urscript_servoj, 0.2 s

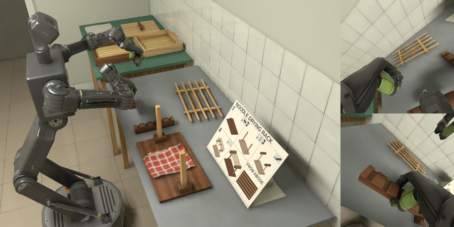R joints 70 -6 -89 94 33 -99 94, 411 147 116, 0 0 -100, 100 2 0, 34, tips 15 21 124, 24 69 125, 6 69 125, -10 43 56, -22 41 51. L joints 77 45 -58 117 55 -98 60, 497 174 287, 3 0 -100, -100 -1 -3, 0, tips 15 -37 121, 24 -48 125, 5 -48 124, -10 -41 59, -21 -40 54. Torso joints 443. Base. Camera 139 -1512 1166, 25 77 -59, 94 -33 -3
servoj([1.2222, -0.1121, -1.5498, 1.6435, 0.5816, -1.7231, 1.6399]) # right
rq_move(166) # right
set_thumb([0.015, 0.021, 0.124]) # right
set_index([0.024, 0.069, 0.125]) # right
set_middle([0.006, 0.069, 0.125]) # right
set_ring([-0.010, 0.043, 0.056]) # right
set_little([-0.022, 0.041, 0.051]) # right
servoj([1.3411, 0.7775, -1.0099, 2.0407, 0.9620, -1.7026, 1.0503]) # left
rq_move(255) # left
set_thumb([0.015, -0.037, 0.121]) # left
set_index([0.024, -0.048, 0.125]) # left
set_middle([0.005, -0.048, 0.124]) # left
set_ring([-0.010, -0.041, 0.059]) # left
set_little([-0.021, -0.040, 0.054]) # left
set_torso([0.443])
set_base([0.000, 0.000, 0.0000])

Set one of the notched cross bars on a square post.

rq_move(205) # right
set_thumb([0.016, 0.032, 0.122]) # right
set_index([0.023, 0.064, 0.124]) # right
set_middle([0.006, 0.063, 0.123]) # right
set_ring([-0.010, 0.042, 0.057]) # right
set_little([-0.021, 0.041, 0.052]) # right
set_thumb([0.016, -0.039, 0.120]) # left
set_index([0.023, -0.046, 0.124]) # left
set_middle([0.005, -0.047, 0.123]) # left
set_ring([-0.010, -0.042, 0.058]) # left
set_little([-0.021, -0.041, 0.054]) # left
set_base([0.000, 0.000, -0.0001])
